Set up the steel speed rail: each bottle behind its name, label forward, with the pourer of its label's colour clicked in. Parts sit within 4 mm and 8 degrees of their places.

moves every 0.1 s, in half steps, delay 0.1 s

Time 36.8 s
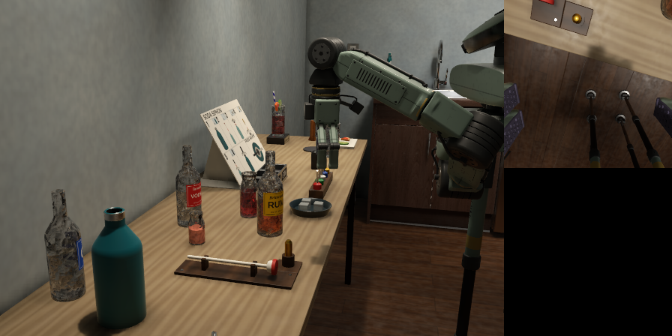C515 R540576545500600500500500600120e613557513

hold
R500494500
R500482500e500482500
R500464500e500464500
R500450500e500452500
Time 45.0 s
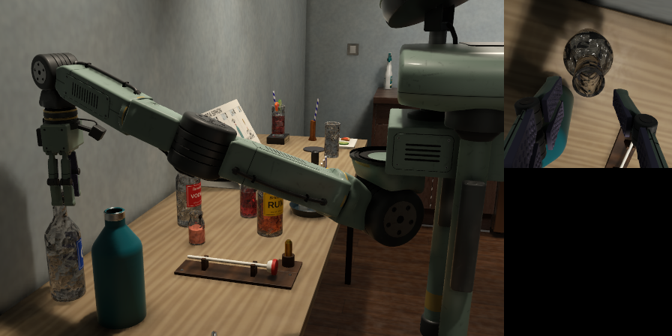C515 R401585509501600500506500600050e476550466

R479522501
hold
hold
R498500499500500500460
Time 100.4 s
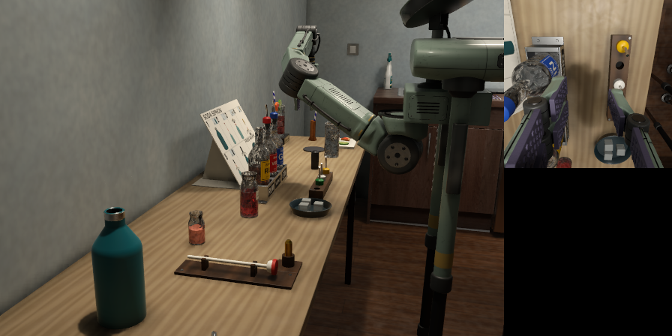C515 R548572724499600500596501472041e533537640

R570616499e471564512
R565614499e475568519
R561608499
R547590499
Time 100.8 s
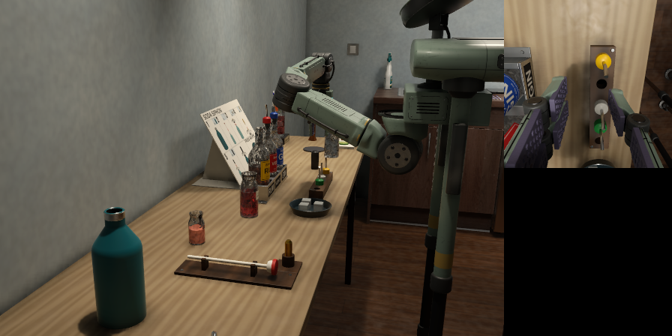C515 R564598724500600500596500472041e527550642

R530564499
R513534500
hold
hold
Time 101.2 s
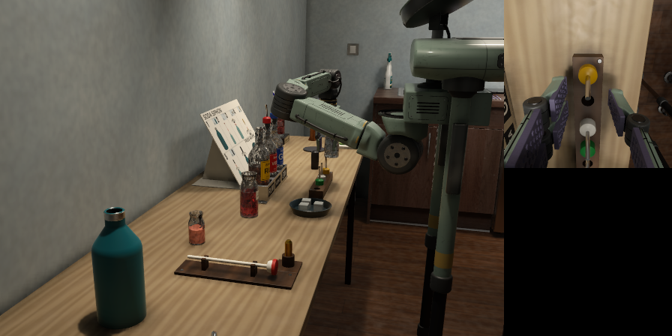C515 R568607724500600500596500472041e526555644

hold
R498524499e496506498
R498552499e492518498
R499578497e489530499
R499584497
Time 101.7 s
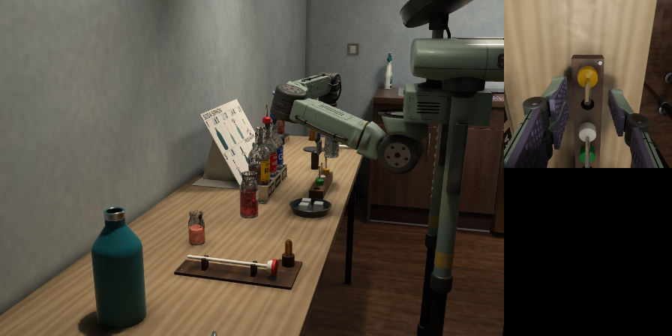C515 R568612724500600500596500472041e525556644

R499574497
R499556497
R498530499
R500510500
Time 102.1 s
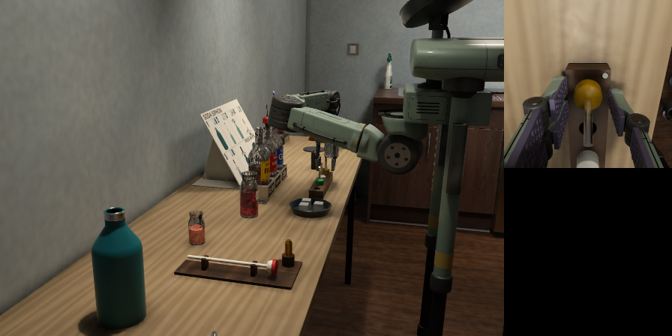C515 R568628723500600500596500472041e523564644

hold
R500500500500500500460
R500500500
hold
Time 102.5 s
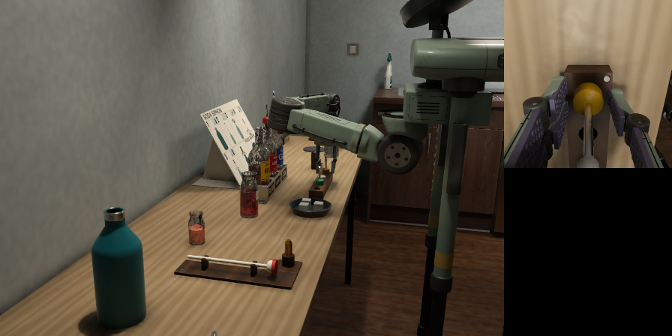C515 R567628723500600500596500472039e523565644

hold
hold
hold
hold
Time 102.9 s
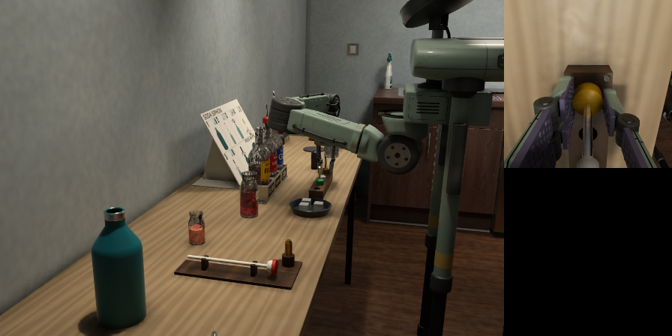C515 R568628723500600500596500472027e523565644

hold
hold
hold
R500474500
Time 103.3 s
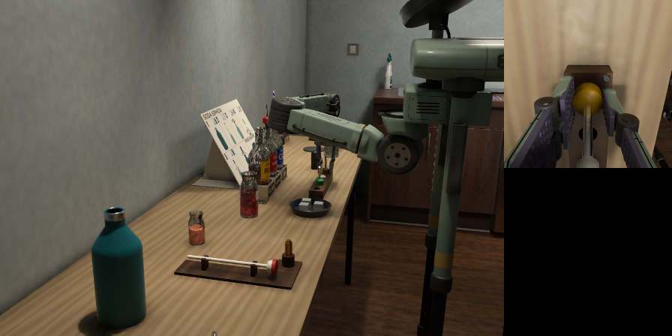C515 R568628723500600500596500472027e523565644

R498444499e506468496
R496404498e509450491
R491384491e510444485
R474378476e503446468
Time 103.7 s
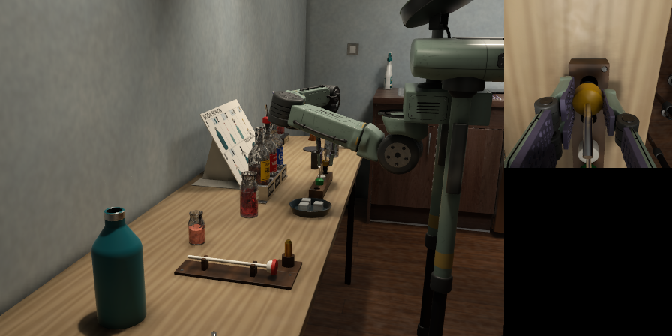C515 R567617723500600500596500472027e524559643

R452388458e492454449
R429402441e483462428
R417422429e479472418
R409428423e478478410
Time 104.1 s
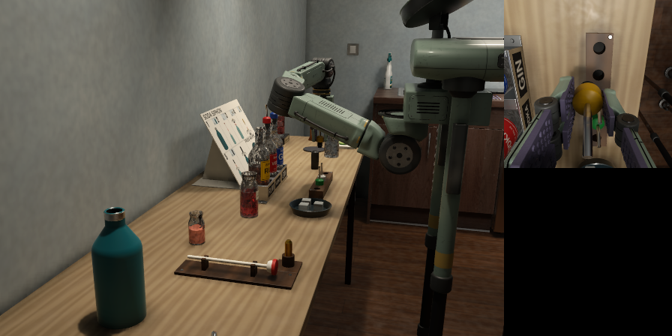C515 R559594715500600501596500472027e523549633

R409434423e483484418
R404434424e489486420
R401434425e493488425
R400436427e497488431
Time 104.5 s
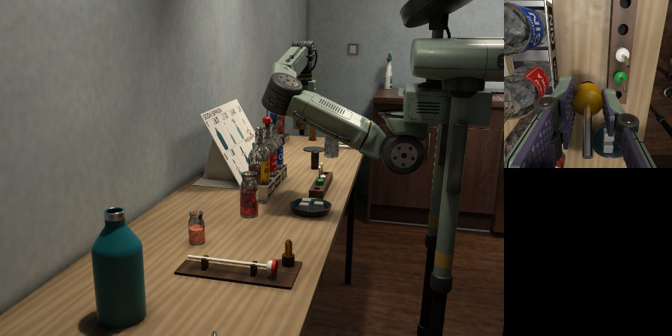C515 R540580700501600501596500472027e519545615

R399442429e499490439
R392458430e498498443
R393476432e496506451
R411494446e495510462
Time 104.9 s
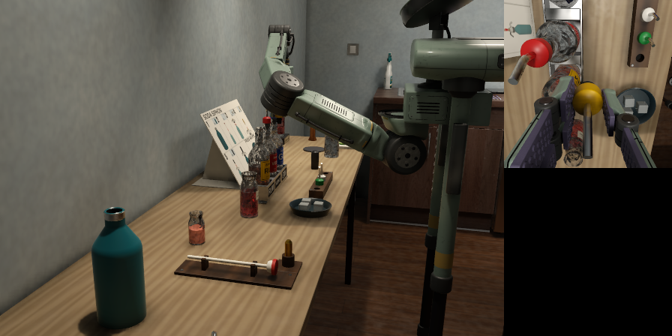C515 R516567683501600501596499472027e518544600

R434504462
R463506481
hold
hold
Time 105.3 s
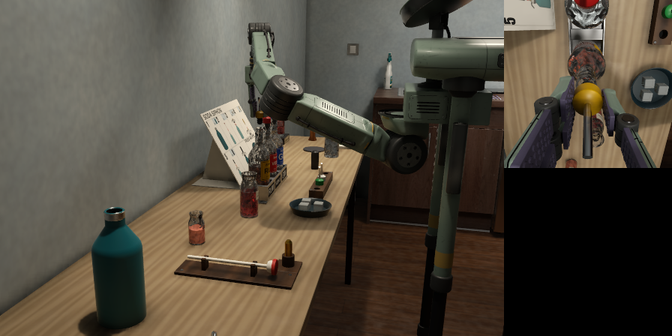C515 R505567676501600500596499472027e518546596

hold
hold
R501506498
R501514498
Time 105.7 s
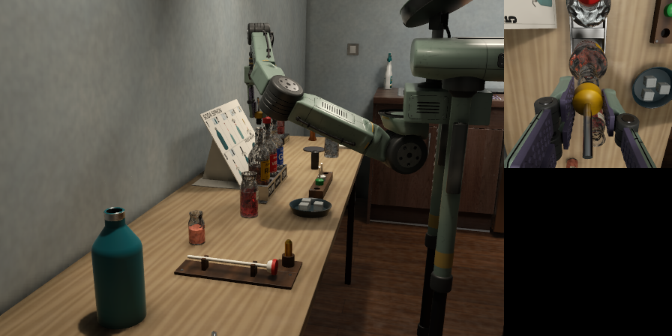C515 R504567676500600500596500472027e518546596

R501522498
R500524500
R500528500
R500532500e496512489
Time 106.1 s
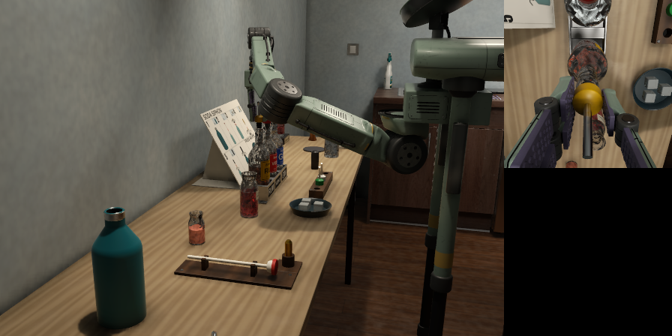C515 R505572676500600500596500472027e517549595

R500534500e503498486
R497530501e507486486
R497532501499500497500e504494493
R496540503497500496500
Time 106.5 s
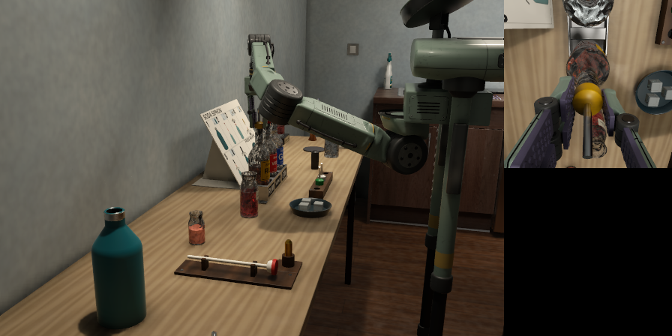C515 R505576676500600500596500472027e517548593

R496542503
R496540503
R497524501498500499500
R500506500500500500500
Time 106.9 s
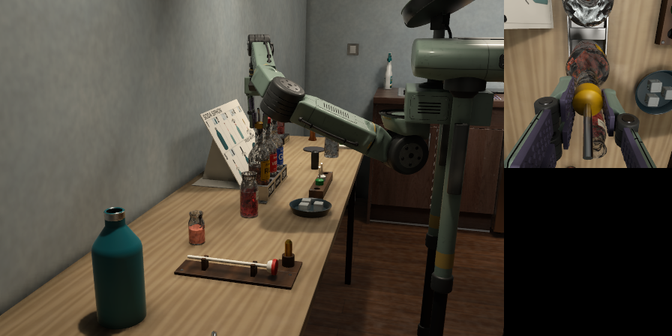C515 R505576676500600500596500472027e518547593

R500500500
R500496500
hold
hold
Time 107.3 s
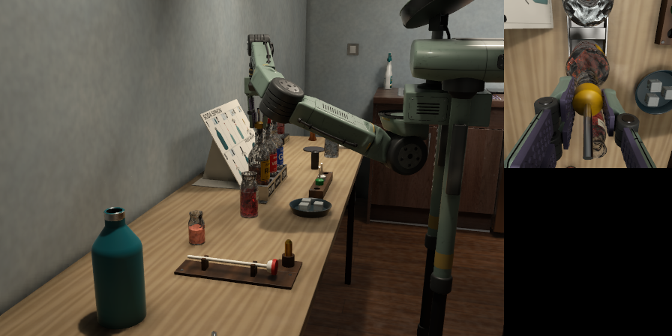C515 R505576676501600500596499472027e518547593

R500496500499500502514
hold
hold
hold
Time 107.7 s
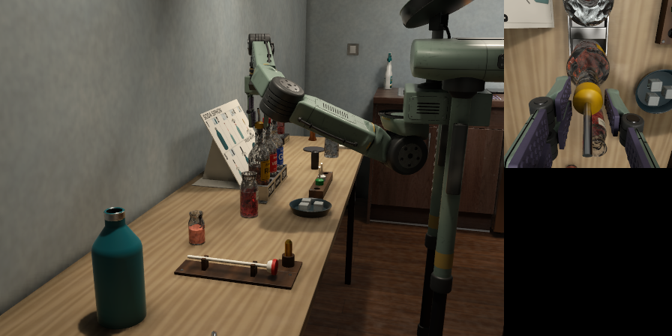C515 R505575676500600500596500472037e518546593

hold
hold
R500478500
R500454500500498500500e511476505
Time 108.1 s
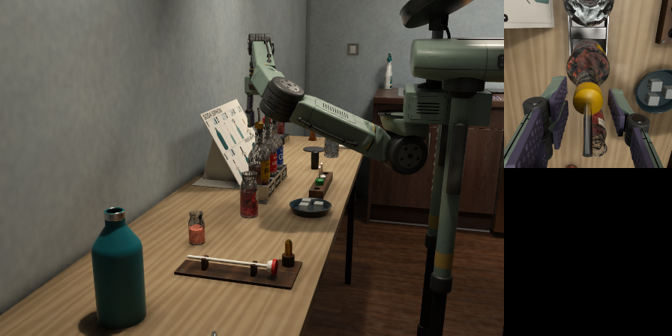C515 R504574676500600500596500472041e518546593

R502426501502492501500e518458514
R504412500500484500540e523452521
R515422501500472500540e525454517
R530444502500460500540e525460508
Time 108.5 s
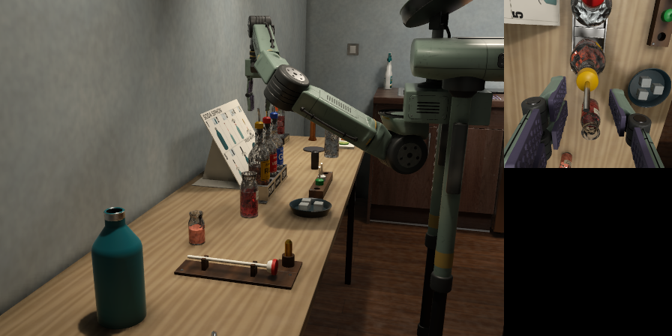C515 R505559676500600500598500480045e521539596

R557470502500442500540e526462493
R579488504500428500540e526464484
R592498504500418500540e516476486
R597500504501412498540e507490495
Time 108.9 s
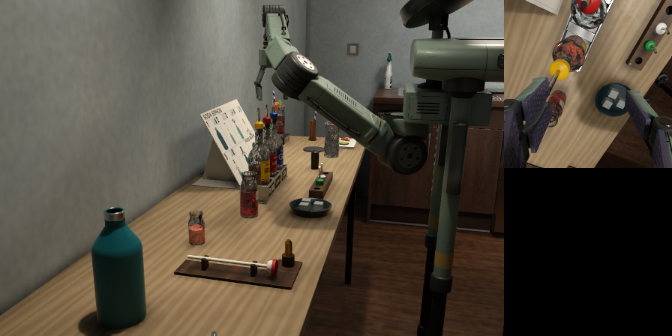C515 R518554677499600500597501523079e526531595

R600502506501412498537e502498501
R598502505501420498500e500498509
R585500505499436497500e500498513
R563500503499456497500e498500513
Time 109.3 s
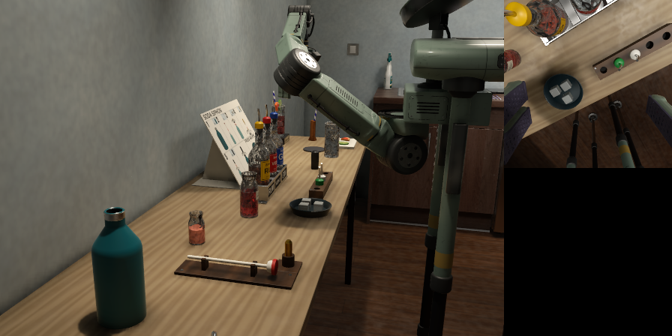C515 R538554678499600500568500573113e528529595

R535502502501478498500e498502508
hold
hold
hold
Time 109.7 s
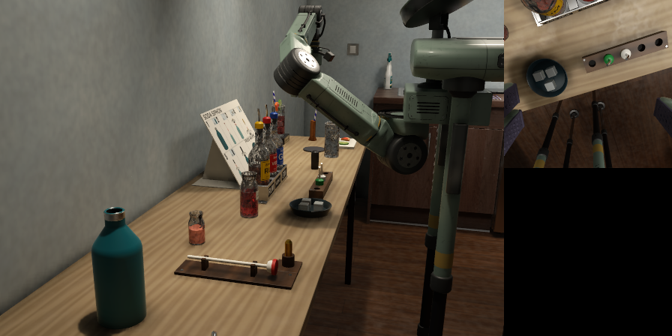C515 R544554678499600501557500582120e528529596

hold
hold
hold
hold
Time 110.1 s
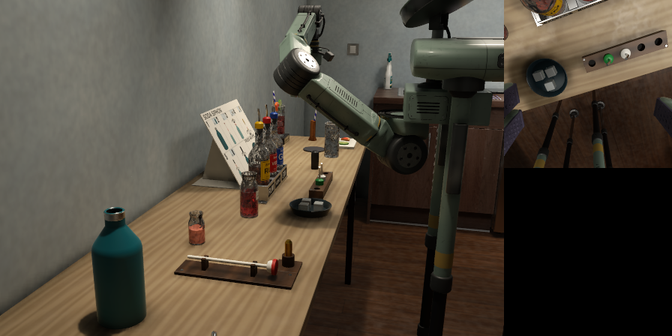C515 R544554678500600500557500582120e528529596

hold
hold
hold
hold
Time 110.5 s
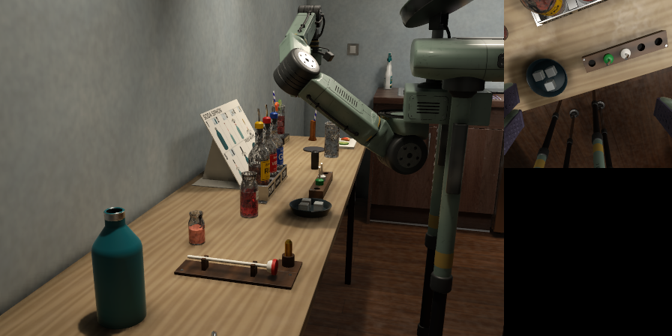C515 R544554678500600500557500582120e528529596

done
